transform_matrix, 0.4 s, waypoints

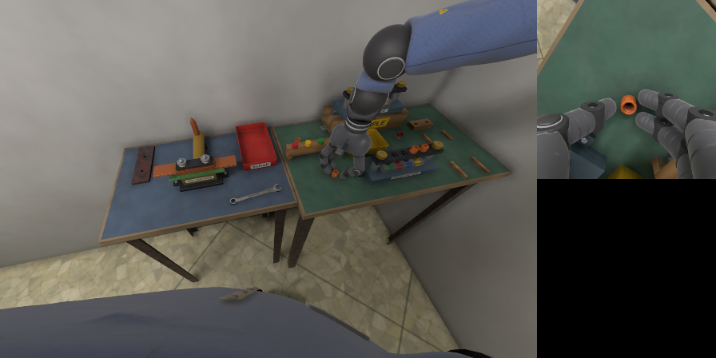R 595 -90 34, 0 0 -100, 44 90 0, 24, tips 0 -24 177, 15 23 178, -15 23 178. Base. Camera 127 15 555, 57 16 -80, 27 -96 0
matrix: -0.898 0.441 -0.003 0.595 0.441 0.898 -0.001 -0.090 0.002 -0.002 -1.000 0.034; gripper: 0.024; thumb: 0.000 -0.024 0.177; index: 0.015 0.023 0.178; middle: -0.015 0.023 0.178
base: 0.000 0.000 0.000

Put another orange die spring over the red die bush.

matrix: -0.898 0.441 -0.001 0.594 0.441 0.898 0.000 -0.091 0.001 0.000 -1.000 0.027; gripper: 0.010; thumb: 0.000 -0.016 0.177; index: 0.015 0.016 0.178; middle: -0.015 0.015 0.178
